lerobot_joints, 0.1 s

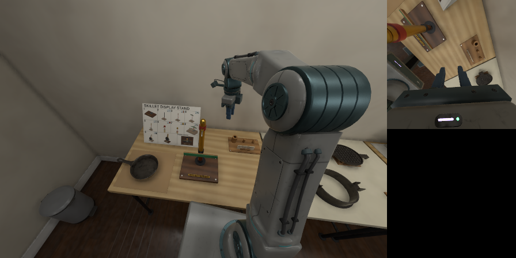R joints -15 17 1 91 -9 75 129, 531 98 384, -2 -15 -99, 94 -35 4, 30. Torso joints 582. Base. Camera 2 168 792, 68 15 -71, 22 -98 0
{"j1.pos": -15.0, "j2.pos": 17.3, "j3.pos": 0.6, "j4.pos": 91.4, "j5.pos": -8.6, "j6.pos": 74.8, "j7.pos": 128.6, "grip.pos": 28, "t1.pos": 582.0, "forward.pos": 0.0, "left.pos": 0.0, "turn_left.pos": 0.0}

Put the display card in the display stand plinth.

{"j1.pos": -12.4, "j2.pos": 20.8, "j3.pos": -0.3, "j4.pos": 93.3, "j5.pos": -11.2, "j6.pos": 69.1, "j7.pos": 121.4, "grip.pos": 28, "t1.pos": 582.0, "forward.pos": 0.1, "left.pos": 0.1, "turn_left.pos": 0.0}
